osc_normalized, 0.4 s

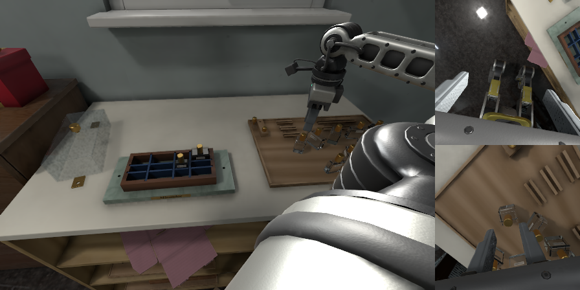R 220 -557 115, 0 0 -100, 36 -93 0, 34. L 360 99 379, 0 0 -100, 0 -100 0, 110. Base. Head -46 42. Camera 98 -60 427, 52 -53 -67, -72 -70 0

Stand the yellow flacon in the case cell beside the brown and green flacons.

[0.000, -0.003, -0.030, 0.000, 0.000, 0.007, 0.38, 0.000, 0.000, 0.000, 0.000, 0.000, 0.000, -1.00, 0.000, 0.000, 0.000, 0.000, 0.000]
